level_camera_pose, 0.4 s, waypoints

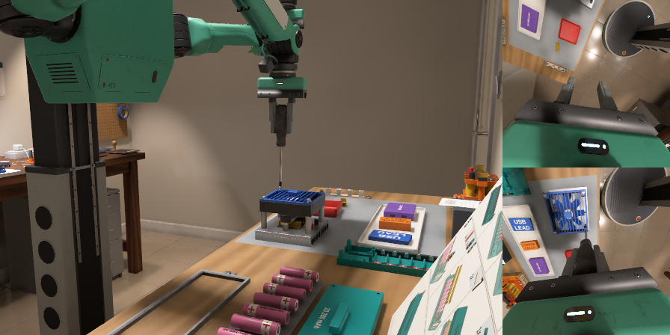R 73 65 1047, -1 100 1, -95 -2 32, 29. L 96 -133 1276, 0 100 -1, -98 0 17, 45. Base. Camera 309, 0 15 99, 100 1 0
R518516512499600501405498532029 L524467569500600499402500517045 B500500500

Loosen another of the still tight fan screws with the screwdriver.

R518517511499600501420499440000
